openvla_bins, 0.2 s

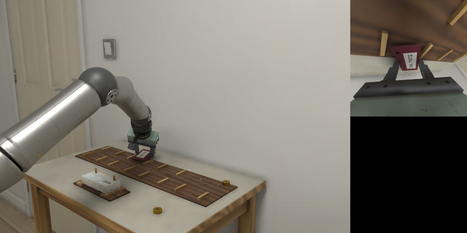R -121 143 1360, 0 67 74, -96 -20 18, 55. Base. Camera 466, -1 -97 -22

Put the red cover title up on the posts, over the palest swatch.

128 128 128 128 130 128 104 128 128 128
